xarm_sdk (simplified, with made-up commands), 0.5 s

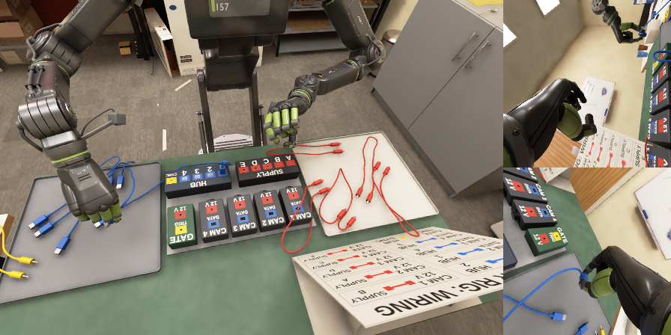R 530 -361 125, 11 -15 -98, 87 50 3, 3, tips 16 35 124, 16 60 126, 7 45 63, -10 43 56, -22 42 51. L 470 34 204, 92 -17 -34, -11 74 -67, 14, tips 17 -27 107, 17 -67 108, 6 -43 75, -10 -40 66, -22 -39 60. Base. Camera 791 -128 625, -54 15 -82, 20 98 5
right.set_servo_cartesian([529.6, -360.9, 125.5, 178.4, 10.6, 119.5])
right.set_gripper_position(28)
right.move_thumb(15.6, 34.5, 124.0)
right.move_index(16.2, 59.9, 126.0)
right.move_middle(6.7, 45.4, 62.5)
right.move_ring(-10.3, 43.2, 55.9)
right.move_little(-21.9, 41.9, 50.8)
left.set_servo_cartesian([470.1, 33.8, 203.8, -117.1, 41.6, -119.2])
left.set_gripper_position(120)
left.move_thumb(17.2, -26.7, 106.6)
left.move_index(17.2, -67.2, 107.6)
left.move_middle(6.1, -43.3, 74.6)
left.move_ring(-9.9, -40.2, 66.1)
left.move_little(-21.7, -38.9, 59.7)
base.move(0.0, 0.0, 0.0)

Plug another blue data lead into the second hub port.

right.set_servo_cartesian([529.0, -321.6, 124.5, 178.3, 0.0, 101.7])
right.set_gripper_position(0)
right.move_thumb(17.9, 49.7, 119.0)
right.move_index(18.5, 43.7, 120.0)
right.move_middle(6.7, 45.4, 62.4)
right.move_ring(-10.4, 43.5, 55.8)
right.move_little(-21.5, 41.8, 50.7)
left.set_servo_cartesian([470.2, 33.9, 203.7, -117.1, 41.6, -119.3])
left.set_gripper_position(122)
left.move_thumb(17.2, -26.5, 106.7)
left.move_index(16.7, -66.8, 107.6)
left.move_middle(6.0, -43.4, 74.7)
left.move_ring(-10.0, -40.2, 66.4)
left.move_little(-21.5, -38.9, 59.7)
